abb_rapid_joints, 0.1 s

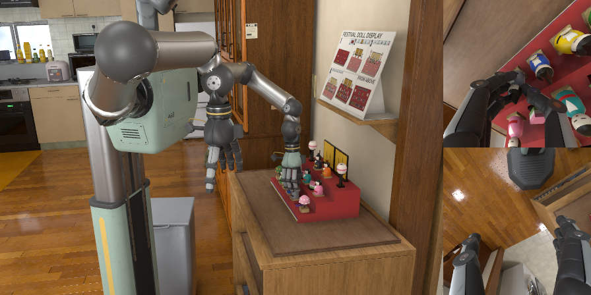R joints 121 48 -95 144 -83 27 97, 337 -186 370, 0 0 -100, 0 100 0, 126, tips 0 -75 145, 23 74 147, 0 74 147, -23 74 147. L joints 71 79 -98 111 -58 -11 10, 409 412 96, 9 -9 -99, 31 95 -5, 16, tips 0 15 145, 23 -10 146, 0 -19 147, -23 -10 146. Torso joints 784. Base. Camera 675 -1021 727, -35 88 -30, 93 36 -4
T_ROB_R: MoveAbsJ [121.0,47.8,-95.2,144.3,-83.3,26.5,97.1], vmax, fine, tool0;
T_ROB_R: g_MoveTo 126.1;
T_ROB_R: Set_thumb [0.0,-75.3,145.1];
T_ROB_R: Set_index [23.0,73.6,146.7];
T_ROB_R: Set_middle [0.0,73.6,146.7];
T_ROB_R: Set_ring [-23.0,73.6,146.7];
T_ROB_L: MoveAbsJ [70.6,79.3,-97.9,111.1,-58.4,-11.1,9.9], vmax, fine, tool0;
T_ROB_L: g_MoveTo 16.0;
T_ROB_L: Set_thumb [0.0,14.9,144.6];
T_ROB_L: Set_index [23.0,-9.6,145.8];
T_ROB_L: Set_middle [0.0,-18.8,147.0];
T_ROB_L: Set_ring [-23.0,-10.2,145.6];
Set_torso [783.7];
Set_base [0.0,0.0,0.0];

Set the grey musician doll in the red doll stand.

T_ROB_L: MoveAbsJ [70.4,79.6,-97.7,109.8,-57.8,-8.7,8.6], vmax, fine, tool0;
T_ROB_L: g_MoveTo 0.7;
T_ROB_L: Set_thumb [0.0,10.8,143.2];
T_ROB_L: Set_index [23.0,-10.3,145.8];
T_ROB_L: Set_middle [0.0,-11.6,144.9];
T_ROB_L: Set_ring [-23.0,-10.3,145.3];
Set_base [0.1,0.0,0.0];
